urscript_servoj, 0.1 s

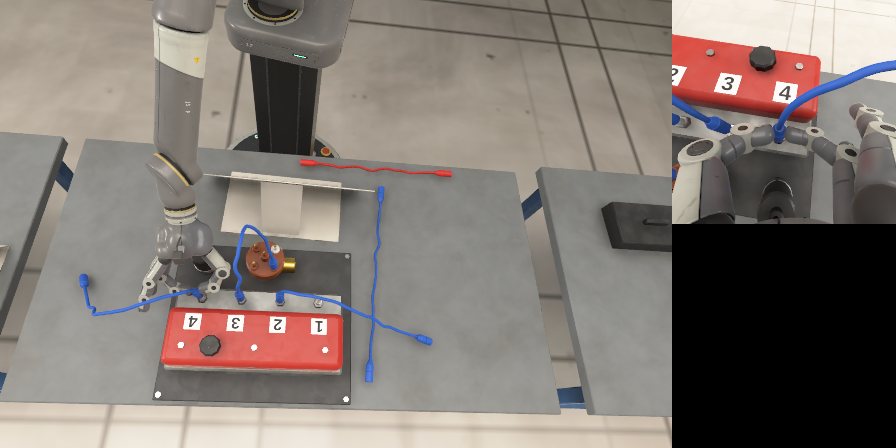R joints 3 46 -4 106 116 23 -55, 752 -10 145, 62 18 -76, 28 -96 0, 11, tips 0 -24 158, 30 94 176, 0 10 161, -30 94 176. Torso joints 898. Base. Camera 955 244 1055, -43 2 -90, -18 98 11
servoj([0.0517, 0.8011, -0.0767, 1.8557, 2.0283, 0.3985, -0.9515])
rq_move(237)
set_thumb([0.000, -0.024, 0.158])
set_index([0.030, 0.094, 0.176])
set_middle([0.000, 0.010, 0.161])
set_ring([-0.030, 0.094, 0.176])
set_torso([0.898])
set_base([0.000, 0.000, 0.0000])

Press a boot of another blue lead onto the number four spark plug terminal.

servoj([0.0236, 0.7994, -0.0990, 1.8725, 2.1011, 0.3988, -1.0209])
rq_move(255)
set_thumb([0.000, -0.004, 0.147])
set_index([0.030, 0.094, 0.177])
set_middle([0.000, -0.020, 0.138])
